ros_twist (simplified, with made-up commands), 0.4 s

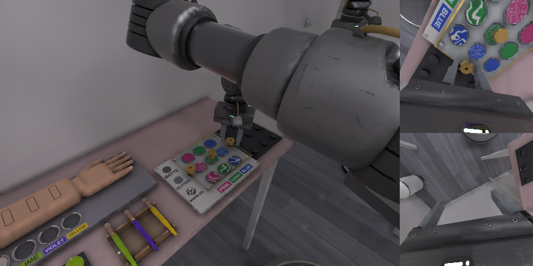R 506 -279 229, 0 0 -100, 0 100 0, 110. L 471 147 41, 0 0 -100, 71 71 0, 37. Base. Camera 20 497 521, 69 -37 -63, -45 -89 2

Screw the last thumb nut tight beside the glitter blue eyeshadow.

right_twist: {linear: {x: 0.000, y: 0.000, z: 0.000}, angular: {x: 0.00, y: 0.00, z: 0.00}}
right_gripper: {position: 0.110}
left_twist: {linear: {x: 0.000, y: 0.000, z: 0.000}, angular: {x: 0.00, y: 0.00, z: 0.01}}
left_gripper: {position: 0.019}
cmd_vel: {linear: {x: 0.000, y: 0.000}, angular: {z: 0.000}}
